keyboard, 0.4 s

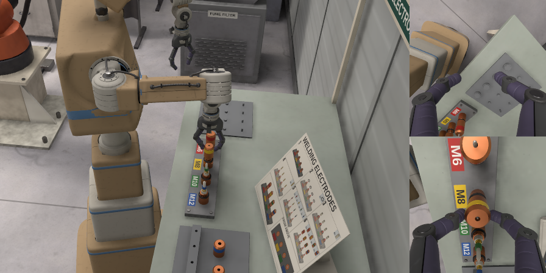R 57 1130 1223, 1 100 0, 99 -1 -16, 31, tips 0 -24 145, 0 23 146. L -61 1024 1624, 0 100 0, 79 0 61, 49, tips 0 33 146, 0 -33 147. Base. Camera 1245, 2 66 75, 100 -4 0

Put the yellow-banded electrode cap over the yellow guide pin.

R> f8 x15
